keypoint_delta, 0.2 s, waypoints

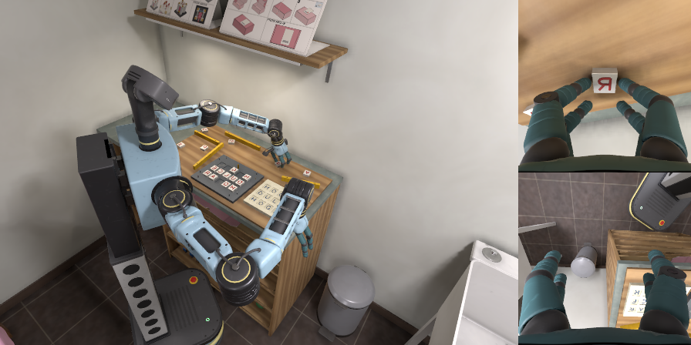R 143 804 629, 0 100 0, -83 0 55, 112, tips 19 -66 131, 19 66 131, -19 66 131, -19 -66 131. L 163 933 1227, 25 95 16, -53 -1 85, 35, tips 19 26 131, 19 -25 131, -19 -26 131, -19 26 131. Base. Camera 967, 3 64 77, 100 -5 0

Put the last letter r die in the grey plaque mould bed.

R500500500500500500500500500t500500500i500500500m500500500r500500500 L499500499499501504503501497t500500500i500499500m500499500r500501500 B500500500
